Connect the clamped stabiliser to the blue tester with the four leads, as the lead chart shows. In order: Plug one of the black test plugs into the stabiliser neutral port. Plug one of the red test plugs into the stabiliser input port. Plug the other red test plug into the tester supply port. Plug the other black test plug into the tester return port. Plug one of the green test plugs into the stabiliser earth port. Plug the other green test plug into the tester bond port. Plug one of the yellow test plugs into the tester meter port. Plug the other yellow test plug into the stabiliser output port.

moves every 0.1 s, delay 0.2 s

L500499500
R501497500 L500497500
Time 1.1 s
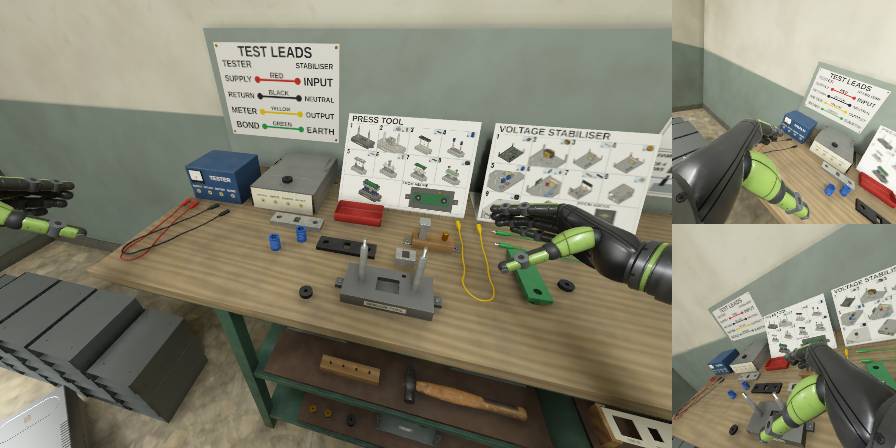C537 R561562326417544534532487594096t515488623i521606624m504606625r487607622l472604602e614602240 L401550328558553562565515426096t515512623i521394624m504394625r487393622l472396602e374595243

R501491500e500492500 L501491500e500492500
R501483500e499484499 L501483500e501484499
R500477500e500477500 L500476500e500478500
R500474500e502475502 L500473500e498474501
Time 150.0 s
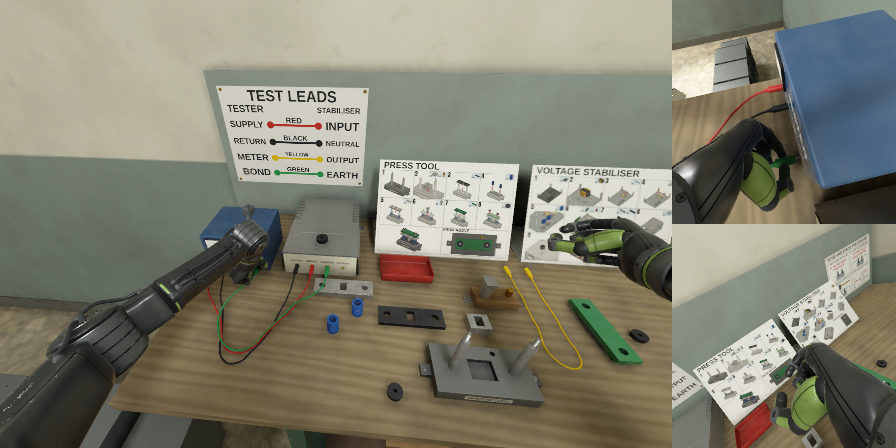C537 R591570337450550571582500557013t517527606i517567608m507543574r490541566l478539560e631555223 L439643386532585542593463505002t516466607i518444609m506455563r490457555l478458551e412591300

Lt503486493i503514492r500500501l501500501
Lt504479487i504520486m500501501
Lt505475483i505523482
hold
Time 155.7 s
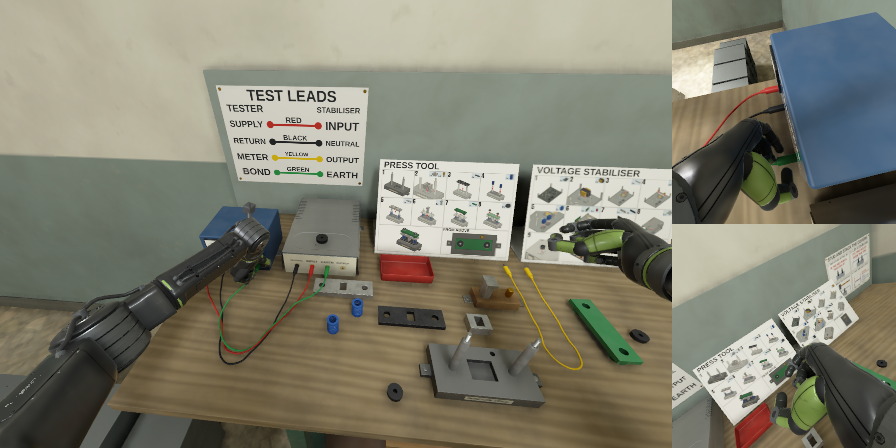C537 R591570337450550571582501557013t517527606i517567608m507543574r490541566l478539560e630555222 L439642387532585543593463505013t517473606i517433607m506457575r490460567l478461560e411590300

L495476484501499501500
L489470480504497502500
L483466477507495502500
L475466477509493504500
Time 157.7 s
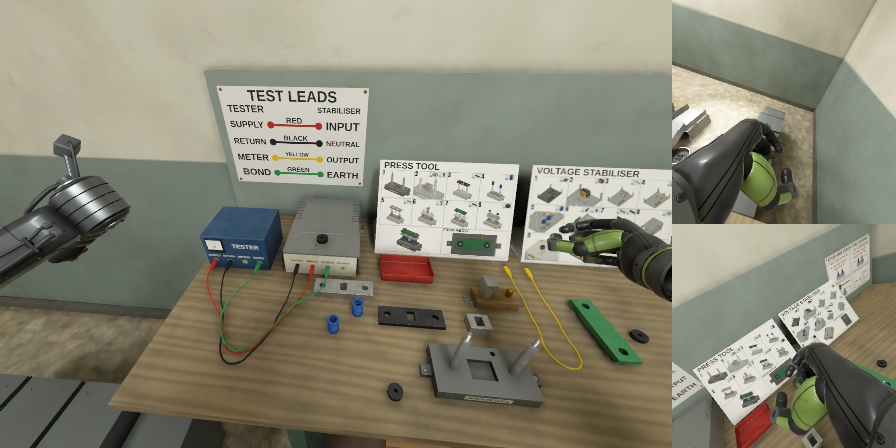C537 R591570338450550571582500557013t517527606i517567608m507543574r490541566l478539560e631555223 L374576350473565571591493542013t517473606i517433607m506457575r490460566l478461560e370565268

Re500498500 L469473486493496499500e496478490
L478480490495498500500e498484493
Re500500500 L486487493497499500500e499491496
L493492496498499500500e501494499
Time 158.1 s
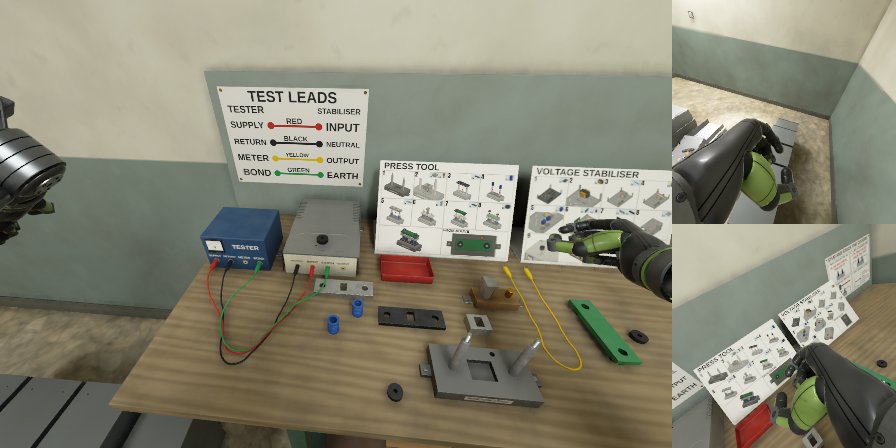C537 R591570338451550571582500557013t517527606i517567608m507543574r490541566l478539560e631555223 L359564343468573560588499548013t517473606i517433607m506457575r490460566l478461560e368555263

hold
hold
hold
hold
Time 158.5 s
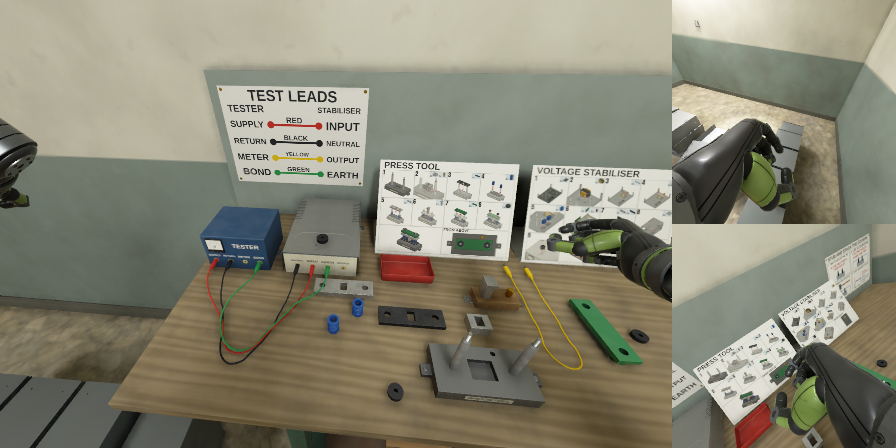C537 R591570338451550571582500557013t517527606i517567608m507543574r490541566l478539560e631555223 L355560341467576557587500550013t517473606i517433607m506457575r490460566l478461560e367552261

hold
hold
L502498499
hold
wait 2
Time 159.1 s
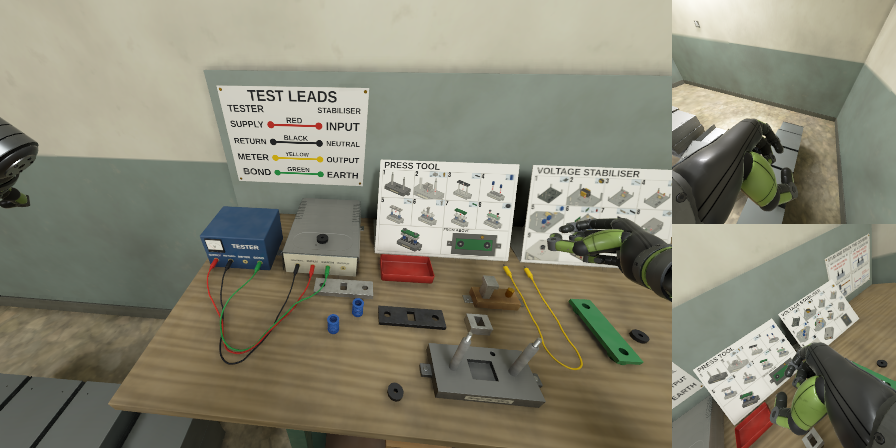C537 R591570338451550571582500557013t517527606i517567608m507543574r490541566l478539560e631555223 L355560341467575557587500550013t517473606i517433607m506457575r490460566l478461560e367552262

B500499499
B501493495
B501484489
B502474482
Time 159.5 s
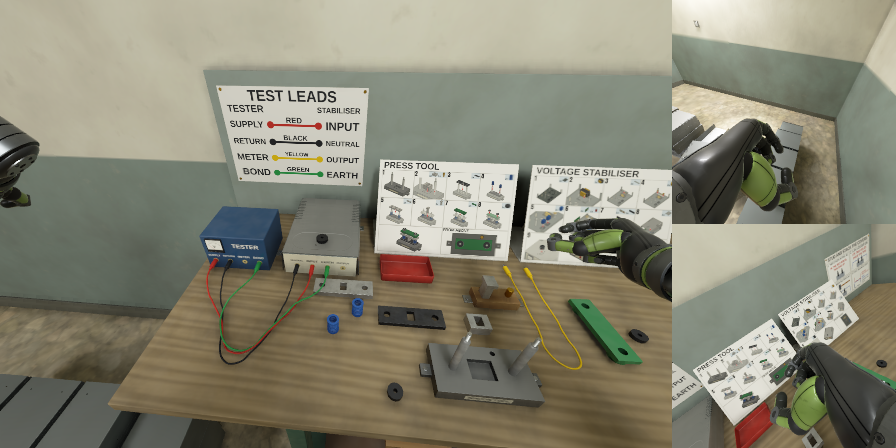C537 R591570338451550571582500557013t517527606i517567608m507543574r490541566l478539560e631555223 L355560341467575557587500550013t517473606i517433607m506457575r490460566l478461560e368552261

B502464475
B502455469
B502449465
B503443462
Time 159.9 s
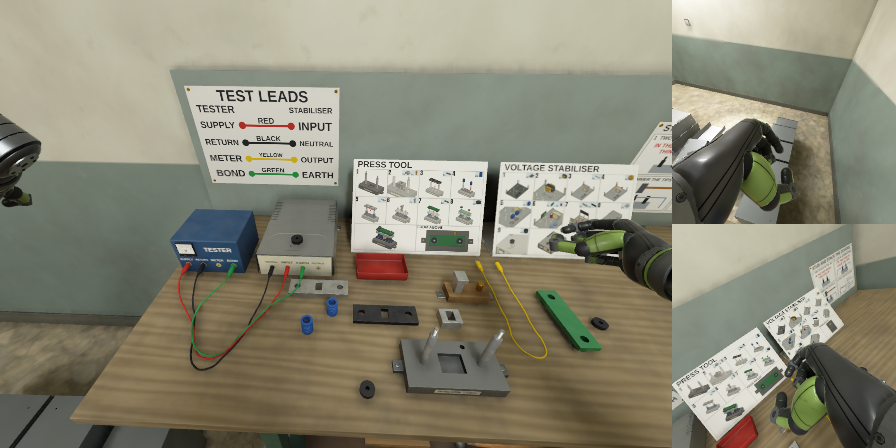C537 R592570337451550571582500557013t517527606i517567608m507543574r490541566l478539560e630555224 L357560341467575557587500549013t517473606i517433607m506457575r490460566l478461560e366552260

B503440459
B502439458
B502439458
B502439459
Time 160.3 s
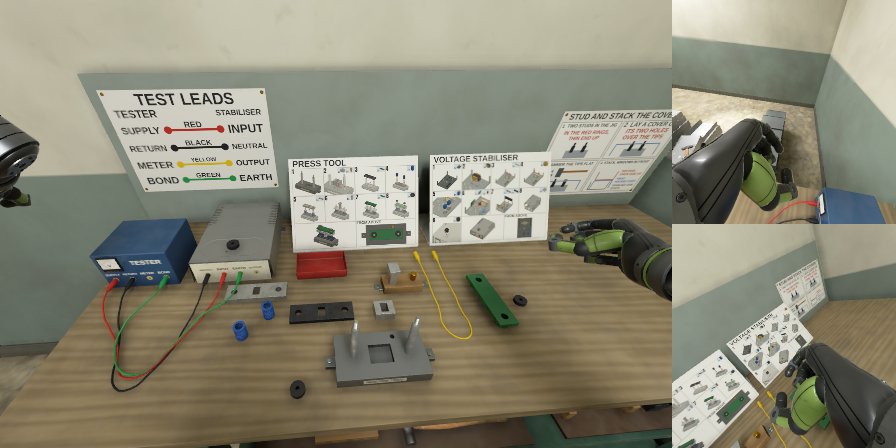C537 R591570337451550571582501557013t517527606i517567608m507543574r490541566l478539560e628555224 L356560341467575557587500550013t517473606i517433607m506457575r490460566l478461560e364552259

B502444461
B502449464
B502455469
B502463475
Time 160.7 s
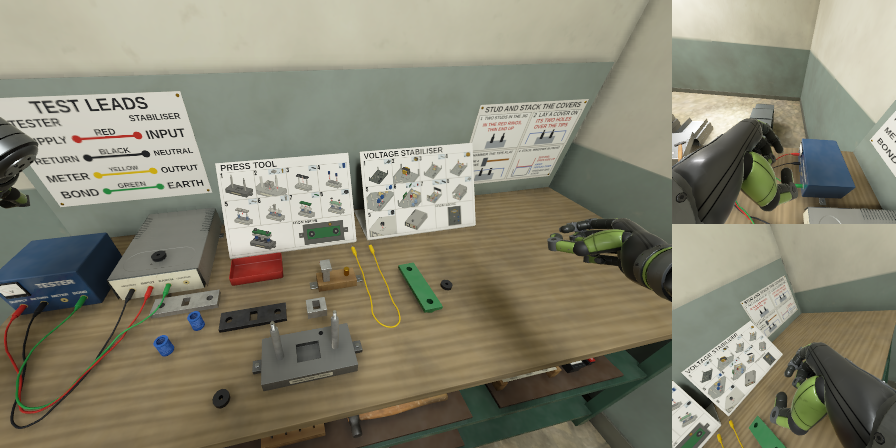C537 R591570337450549571582501557013t517527606i517567608m507543574r490541566l478539560e627555224 L355560341467575557587501550013t517473606i517433607m506457575r490460566l478461560e363552259

B502473482
B501483488
B500493495
B502494495
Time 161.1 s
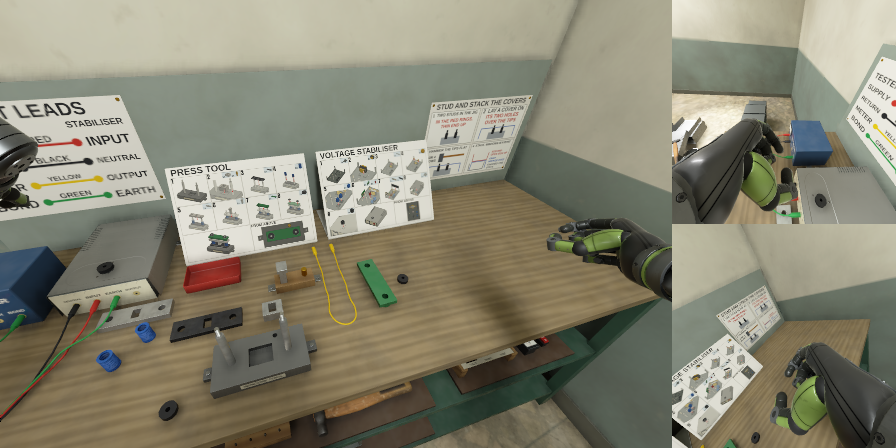C537 R590570338450549571582501557013t517527606i517567608m507543574r490541566l478539560e628555223 L354559341467575557587501550013t517473606i517433607m506457575r490460566l478461560e364552261

B507487490
B511476482
B515466475
B520457468
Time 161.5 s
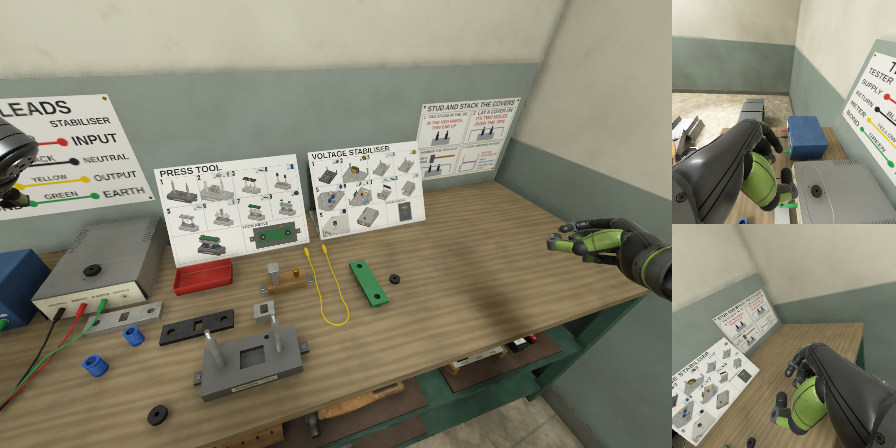C537 R591569338451550571582499557013t517527606i517567608m507543574r490541566l478539560e633555224 L356561342468576557587499550013t517473606i517433607m506457575r490460566l478461560e369552261

B523450462
B524446459
B525442456
B526441456
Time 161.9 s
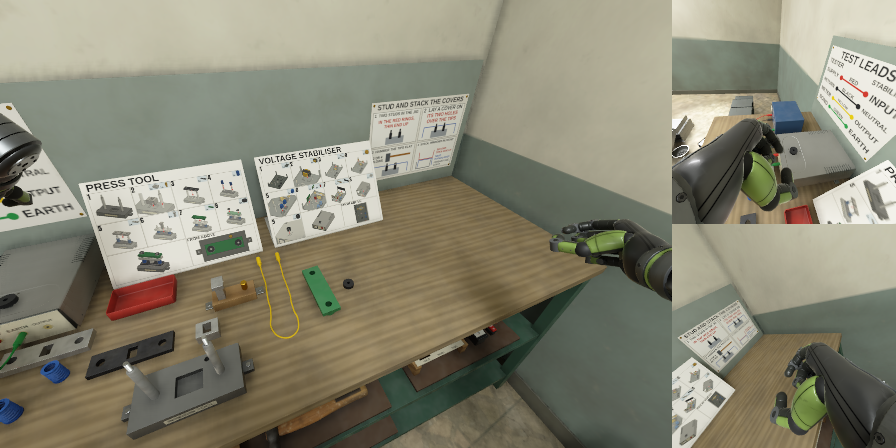C537 R592570337451550571582501557013t517527606i517567608m507543574r490541566l478539560e628555223 L356560341467575557587500549013t517473606i517433607m506457575r490460566l478461560e364552258

B526441456
B525443457
B523447460
B521453464
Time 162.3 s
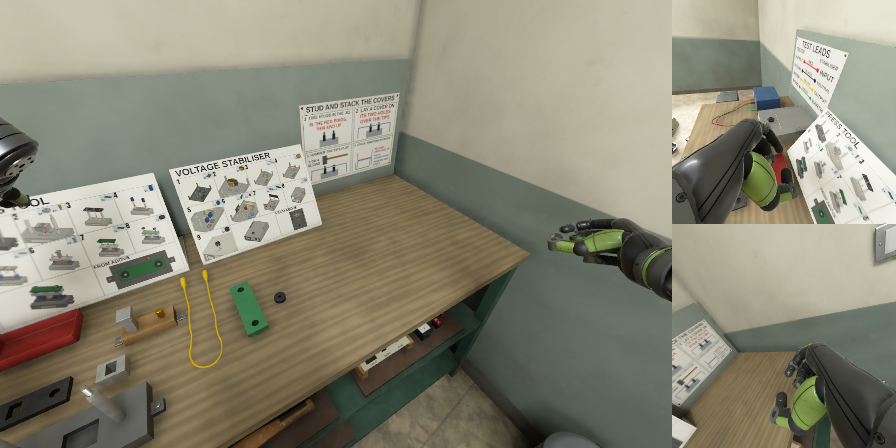C537 R591570337451550571582500557013t517527606i517567608m507543574r490541566l478539560e628555223 L355560341467575557587500550013t517473606i517433607m506457575r490460566l478461560e363552258

B518460470
B514469477
B510479484
B505490491
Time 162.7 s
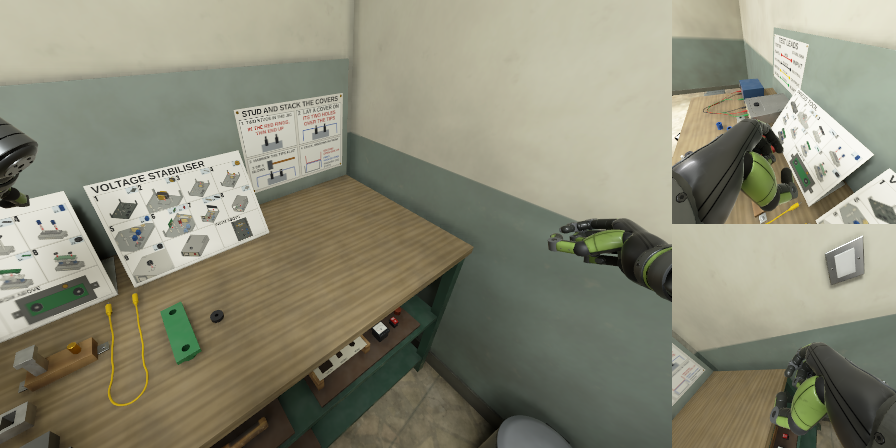C537 R591570337450550571582501557013t517527606i517567608m507543574r490541566l478539560e627555222 L355559341467575557587501550013t517473606i517433607m506457575r490460566l478461560e364552259

hold
hold
hold
hold
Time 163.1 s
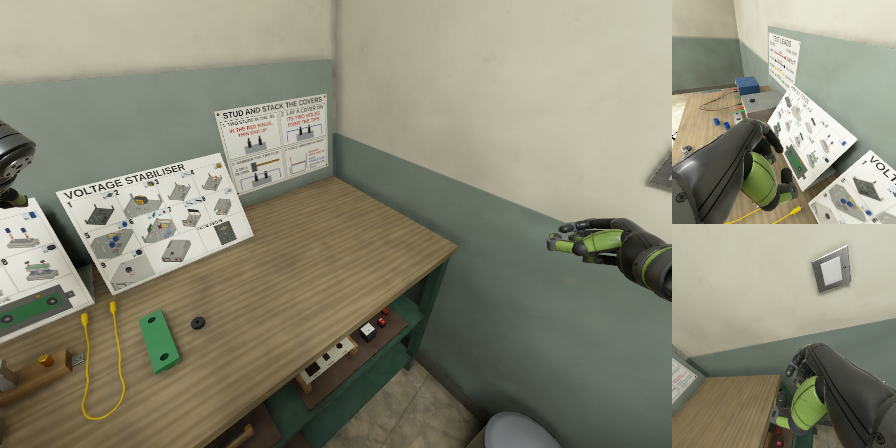C537 R590570337450550571582500557013t517527606i517567608m507543574r490541566l478539560e630555222 L354560341467575557587500550013t517473606i517433607m506457575r490460566l478461560e367552261

hold
hold
hold
hold
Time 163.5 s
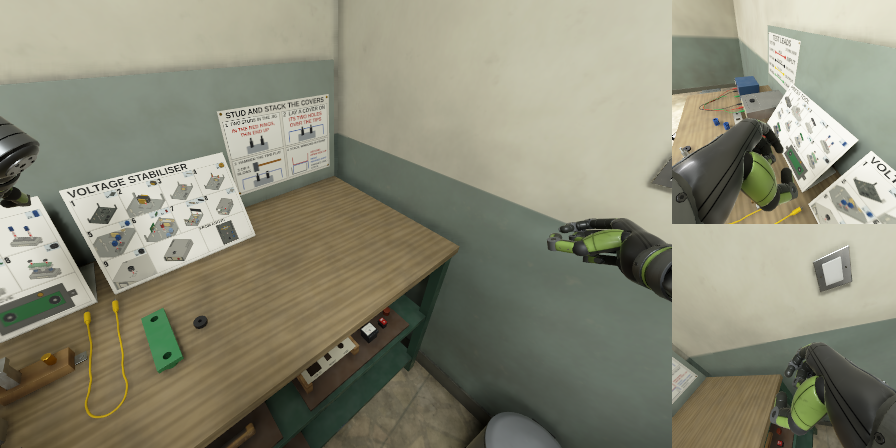C537 R591570338450550571582500557013t517527606i517567608m507543574r490541566l478539560e631555223 L355560341467575557587500550013t517473606i517433607m506457575r490460566l478461560e367552262

L499500498
L500505499
L501512501501499501500
L501522502502499501500
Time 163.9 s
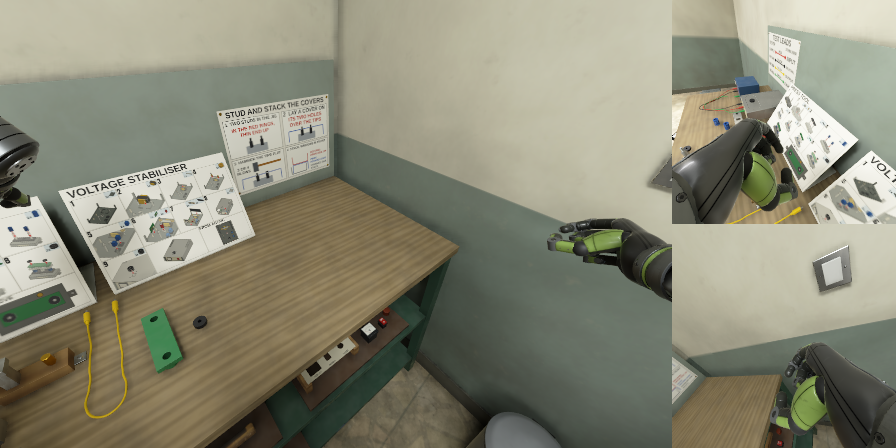C537 R591570338451550571582500557013t517527606i517567608m507543574r490541566l478539560e631555223 L355561342467575557587500550013t517473606i517433607m506457575r490460566l478461560e367552262

L500532502503498501500
R500499499 L500543503503497501500
L500551505502497501500
L500554506500497500500
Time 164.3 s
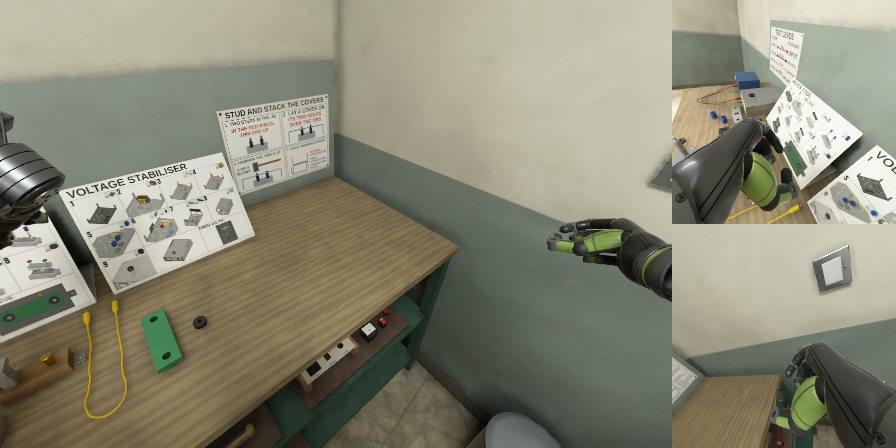C537 R591570338451550571582500557013t517527606i517567608m507543574r490541566l478539560e631555223 L355572343465573559586500552013t517473606i517433607m506457575r490460566l478461560e367554260

L501554506499497499500
L501553506497497498500
L500554506495497497500e507509517
L500553506494497495500e509509520
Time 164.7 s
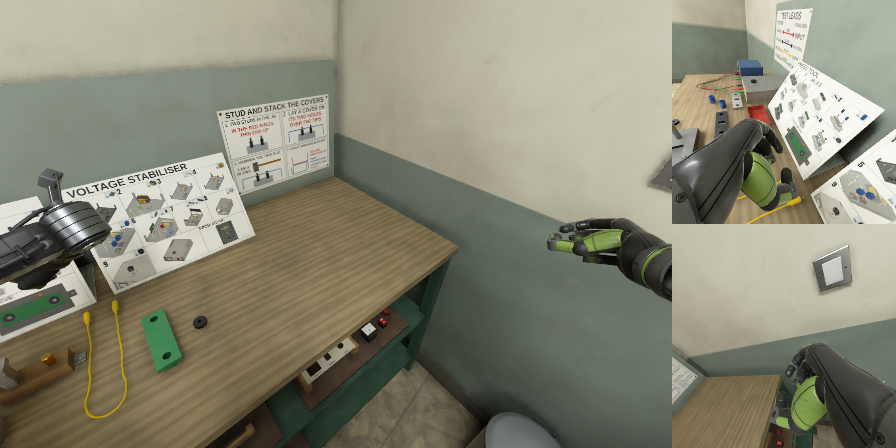C537 R591570338451550571582500557013t517527606i517567608m507543574r490541566l478539560e631555223 L355596346462573556583500556013t517473606i517433607m506457575r490460566l478461560e368558263

L500549507493497494500
L500547507492498493500
L499541507492498494500
L499533507493499495500
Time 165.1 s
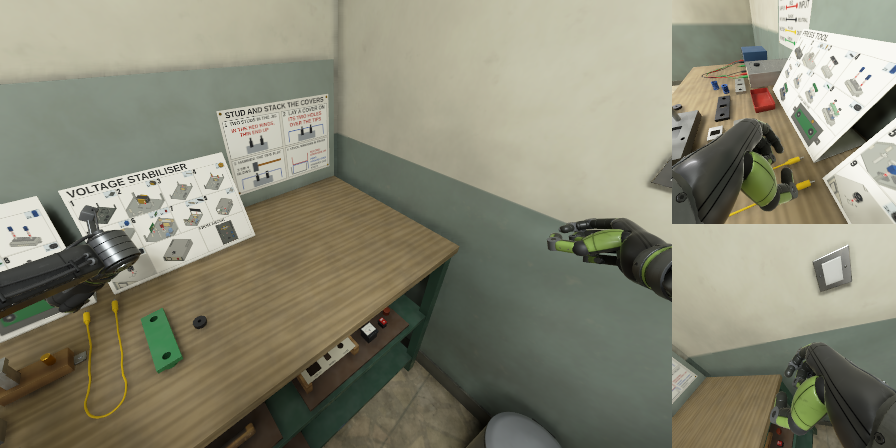C537 R591570338451550571582500557013t517527606i517567608m507543574r490541566l478539560e631555223 L355620349465581547580500560013t517473606i517433607m506457575r490460566l478461560e372563271

L499524507496500496500
L498514504498500498500
L498506502
L499502501
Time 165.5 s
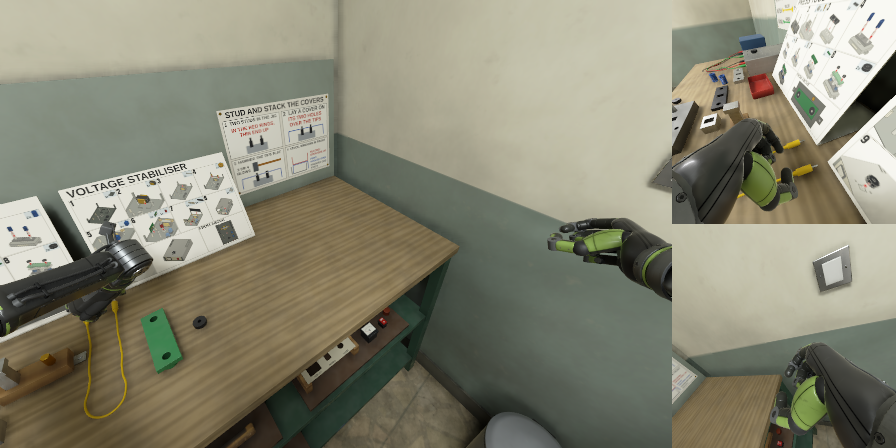C537 R591570337451550571582500557013t517527606i517567608m507543574r490541566l478539560e631555222 L355634352471587539579500561013t517473606i517433607m506457575r490460566l478461560e377569278

L499501501500500500500
hold
hold
hold
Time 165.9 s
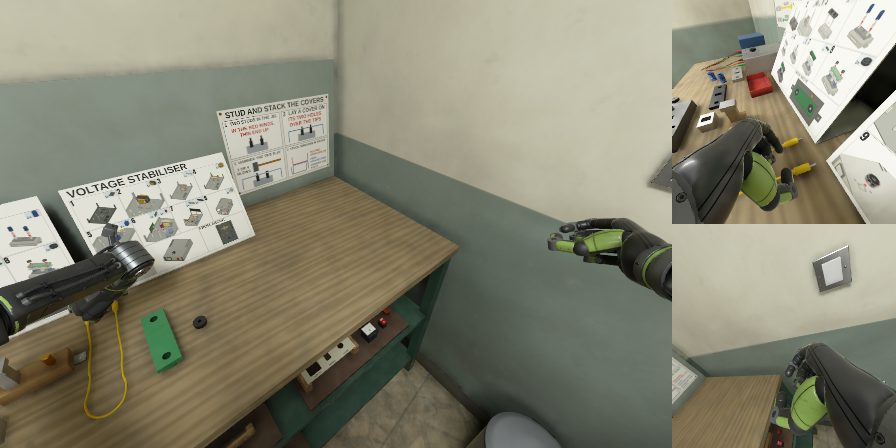C537 R591570337451550571582500557013t517527606i517567608m507543574r490541566l478539560e631555222 L354636353471587539579500561013t517473606i517433607m506457575r490460566l478461560e378570280

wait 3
L500498498
hold
hold
L500499499
hold
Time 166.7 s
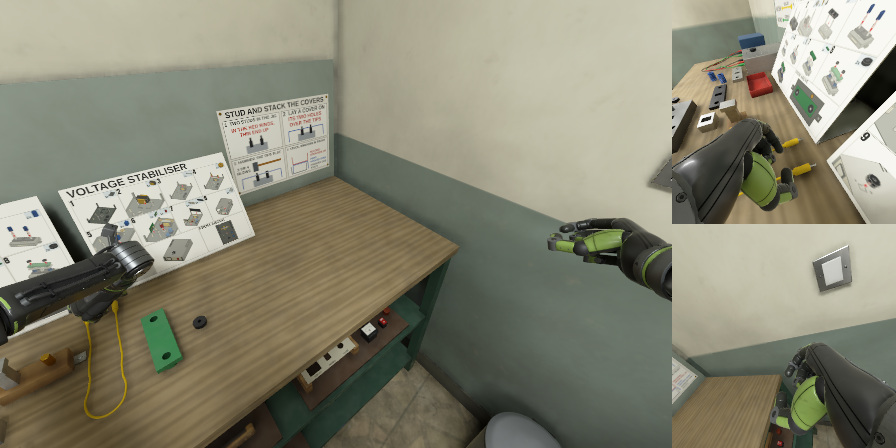C537 R591570338451550571582500557013t517527606i517567608m507543574r490541566l478539560e631555222 L354636353471587539579500561013t517473606i517433607m506457575r490460566l478461560e378570279

L499501500
L497505503
L495512506
L493518508
L493519508
L495516506
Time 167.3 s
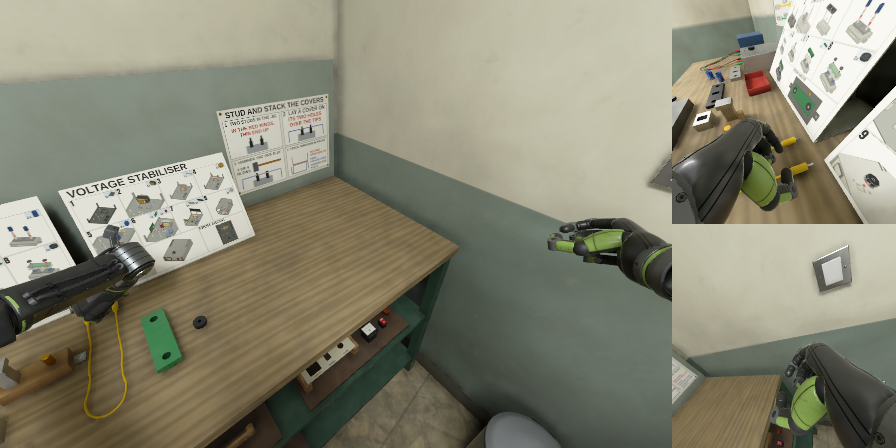C537 R591570338451550571582500557013t517527606i517567608m507543574r490541566l478539560e631555223 L353639355471587539579500561013t517473606i517433607m506457575r490460566l478461560e379571281

L497512503500501500500e507504507
L499510500
L500506498
L501504498
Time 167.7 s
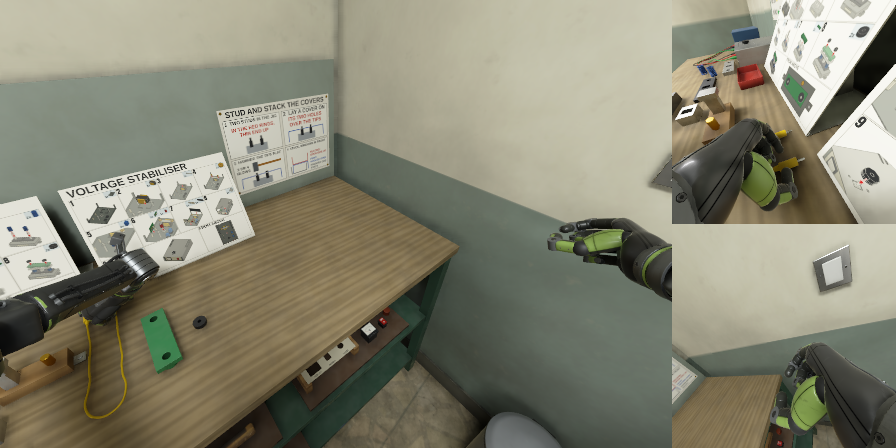C537 R591570337451550571582500557013t517527606i517567608m507543574r490541566l478539560e631555222 L350647358471588538580500560013t517473606i517433607m506457575r490460566l478461560e384575285

L500502499
hold
hold
hold
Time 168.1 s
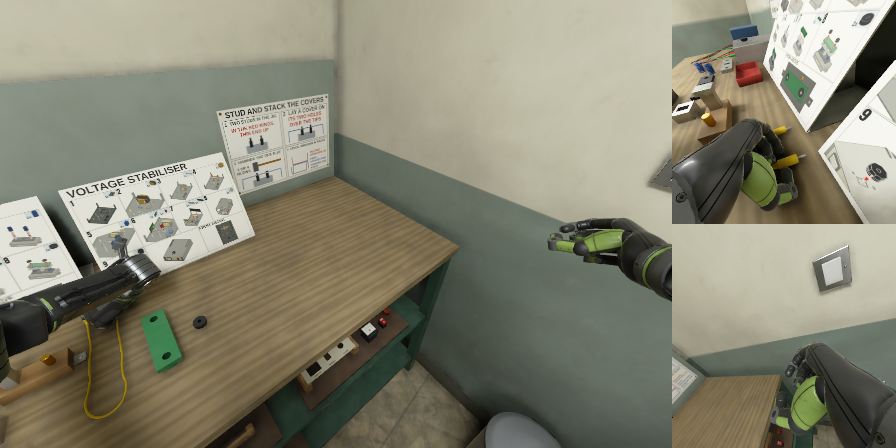C537 R591570337451550571582500557013t517527606i517567608m507543574r490541566l478539560e631555222 L350649357471588539580500560013t517473606i517433607m506457575r490460566l478461560e384576286

L500500499
L500502499
L501503499
L500499499
hold
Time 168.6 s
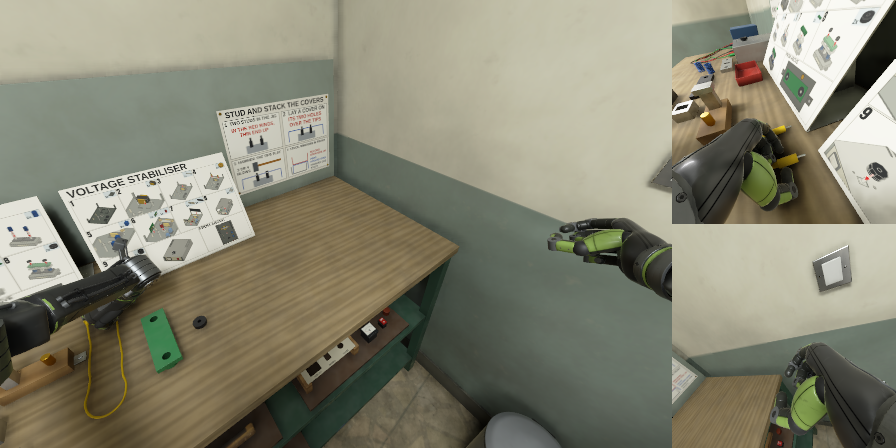C537 R591570338451550571582500557013t517527606i517567608m507543574r490541566l478539560e631555223 L350650358471587539580500560012t518472606i517434607m506457575r490460566l478461560e384577286

hold
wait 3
Lt500495500i501505500
hold
Li501505500
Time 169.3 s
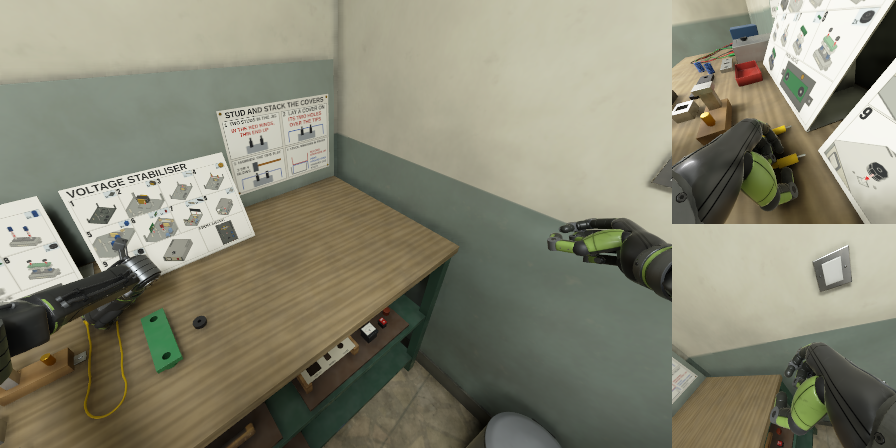C537 R591570338450550571582500557013t517527606i517567608m507543574r490541566l478539560e631555222 L350650357471588539580500560012t517472606i517433607m506457575r490460566l478461560e384576286

Li500505500
Li500505500
Lt500498500i500505500
Lt500499500i500501500
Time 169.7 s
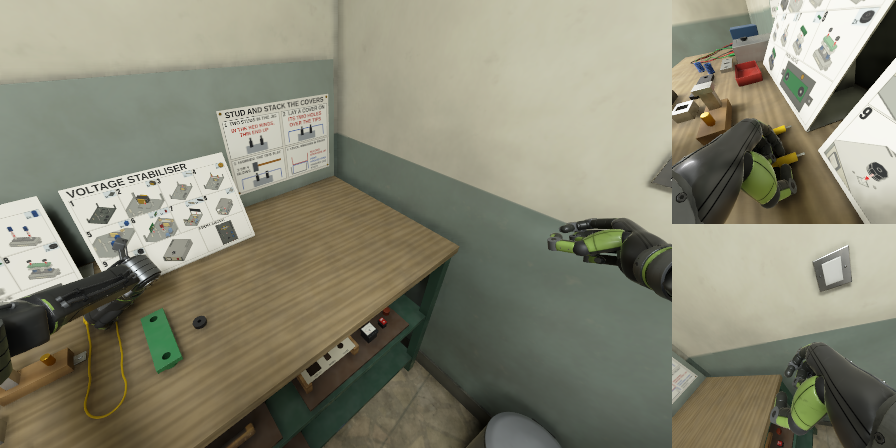C537 R591570337451550571582500557013t517527606i517567608m507543574r490541566l478539560e631555222 L350650357471588539580500560004t518467606i518440608m506457575r490460566l478461560e384576286

Lt500498498i500503498m500500499r500500499l501500499
Lt500494497i501506496m500500497r500500497l501500497
Lt501492496i502508495
Lt501496498i501504498m500500497r500500497l501500497
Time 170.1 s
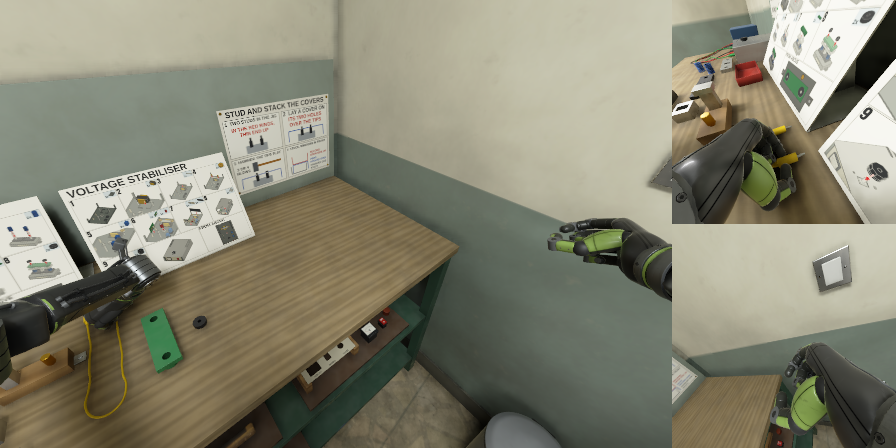C537 R591570338451550571582500557013t517527606i517567608m507543574r490541566l478539560e631555222 L350650357471588539580500560003t518467606i518442608m507457574r490460566l479461560e384576286

L501499499t500498499i500502499m500500497r500500497l501499497
Lt500498499m500500497r500500497
Lm500500497r500500497l500500498
L500500499i501504498m500500497r500500497l500500498
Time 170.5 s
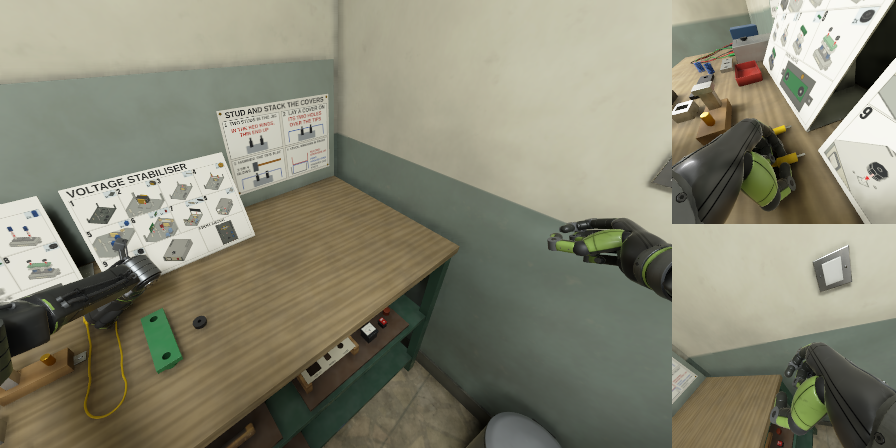C537 R591570337451550571582500557013t517527606i517567608m507543574r490541566l478539560e631555222 L350650357471588539580500560001t518466605i519443607m507457570r490460562l479461556e385577286

Lt500497499i501506498m500500497l500500498
Lt500496499m500500497r500499498l500499498
Lt500495498i501506498m500500497
Lt500494497i501507497m500499498r500499499l500499499
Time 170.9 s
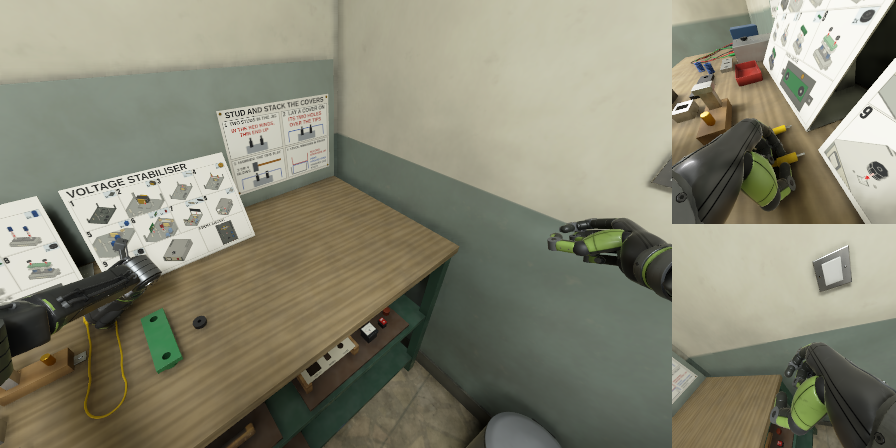C537 R591570337451550571582500557013t517527606i517567608m507543574r490541566l478539560e631555222 L350650357471588539580500560001t518466605i519443607m507457566r490460559l479460553e385577286

Lt501492496i502508496r500499499l500499499
Lt501491496i502509496m500499499
L500499500t501490496i502510495m500499499r499499499
L500497499r499499499
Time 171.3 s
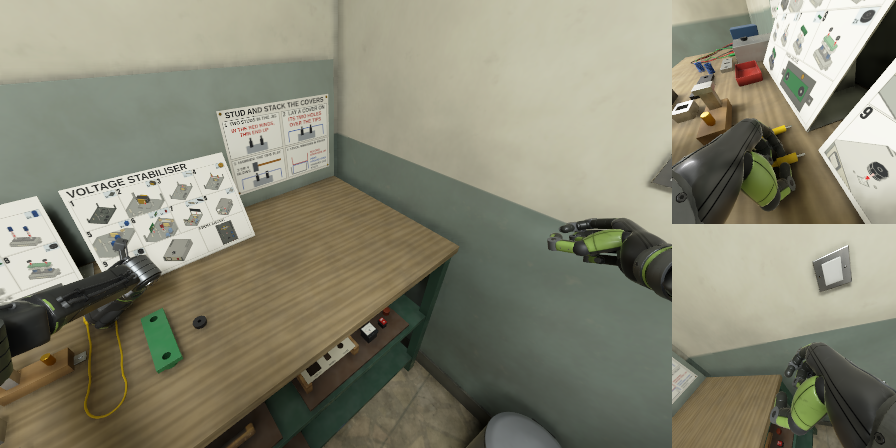C537 R591570338451550571582500557013t517527606i517567608m507543574r490541566l478539560e631555223 L350650357471588539580500560001t518466606i519443607m507456563r490459557l478459551e385577286

L500493499
L500487498501502501500t501494497i500507497r500499499
L502477495503505502500t501496498i499504498
L504468492504508503500
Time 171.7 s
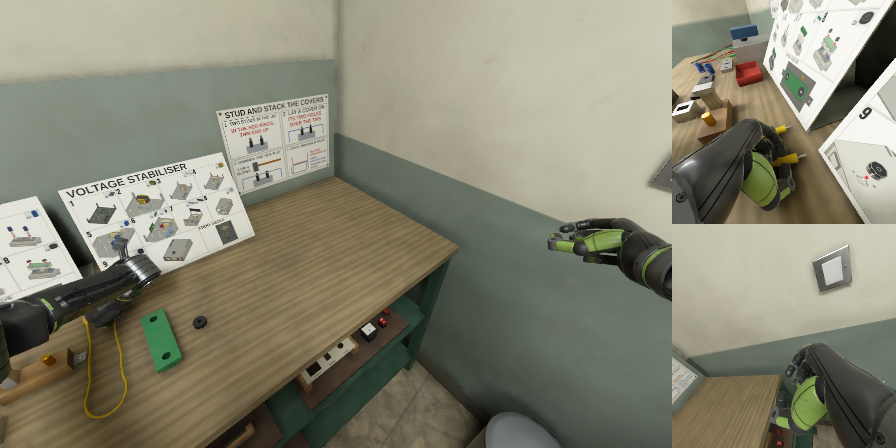C537 R591570338451550571582500557013t517527606i517567608m507543574r490541566l478539560e631555222 L350649357471588539580500560001t518466606i520444608m507455563r490458556l478459551e384576285

L505460490506511503500
L506456489507512503500t501495497i501506496
L506458489507512503500t501493497i501507496
L505465491506511503500t501492496i501508496
